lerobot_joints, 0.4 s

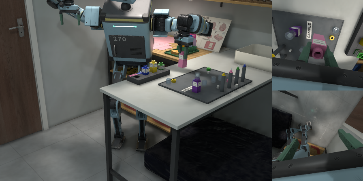R joints 52 113 17 131 134 -103 45, 268 -360 339, 0 0 -100, 0 -100 0, 110. L joints 117 67 -69 99 -89 108 -12, 492 417 210, 0 1 -100, -69 -72 -1, 34. Torso joints 369. Base. Camera 2261 421 736, -91 -15 -40, -16 99 0
{"right_j1.pos": 52.0, "right_j2.pos": 113.1, "right_j3.pos": 17.1, "right_j4.pos": 131.3, "right_j5.pos": 133.9, "right_j6.pos": -102.6, "right_j7.pos": 45.4, "right_grip.pos": 100, "left_j1.pos": 117.0, "left_j2.pos": 66.6, "left_j3.pos": -69.3, "left_j4.pos": 99.0, "left_j5.pos": -88.9, "left_j6.pos": 108.2, "left_j7.pos": -11.5, "left_grip.pos": 31, "t1.pos": 368.8, "forward.pos": 0.0, "left.pos": 0.0, "turn_left.pos": 0.0}

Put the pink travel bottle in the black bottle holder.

{"right_j1.pos": 52.0, "right_j2.pos": 113.0, "right_j3.pos": 17.0, "right_j4.pos": 131.4, "right_j5.pos": 133.7, "right_j6.pos": -102.6, "right_j7.pos": 45.4, "right_grip.pos": 100, "left_j1.pos": 115.6, "left_j2.pos": 59.0, "left_j3.pos": -70.0, "left_j4.pos": 111.4, "left_j5.pos": -86.0, "left_j6.pos": 106.0, "left_j7.pos": 10.6, "left_grip.pos": 28, "t1.pos": 369.5, "forward.pos": 0.1, "left.pos": -0.1, "turn_left.pos": 0.0}
